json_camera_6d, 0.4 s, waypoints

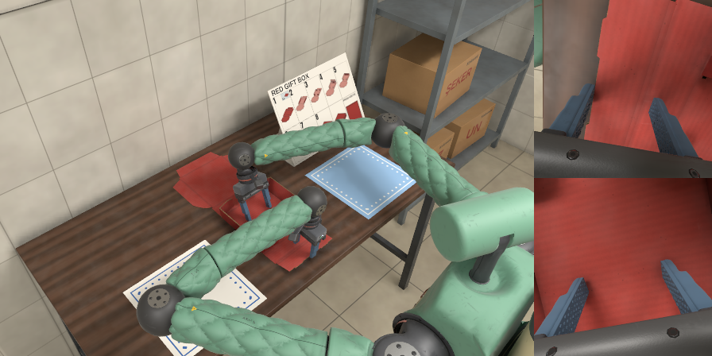R -29 110 1651, 25 87 43, -74 46 -49, 81. L 118 214 1523, -3 71 70, -67 -54 51, 61. Base. Camera 1214, 0 -74 -68
{"right": {"position": [-0.029, 0.110, 1.651], "rotation": [0.626, 0.196, -0.755, -0.740, 0.456, -0.495], "gripper": 0.081}, "left": {"position": [0.118, 0.214, 1.523], "rotation": [-0.741, 0.455, -0.494, -0.671, -0.539, 0.509], "gripper": 0.061}, "base": [0.000, 0.000, 0.000]}

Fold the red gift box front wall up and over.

{"right": {"position": [-0.027, 0.118, 1.656], "rotation": [0.624, 0.188, -0.759, -0.739, 0.457, -0.495], "gripper": 0.081}, "left": {"position": [0.111, 0.198, 1.519], "rotation": [-0.740, 0.457, -0.494, -0.672, -0.548, 0.498], "gripper": 0.059}, "base": [0.000, 0.000, 0.000]}
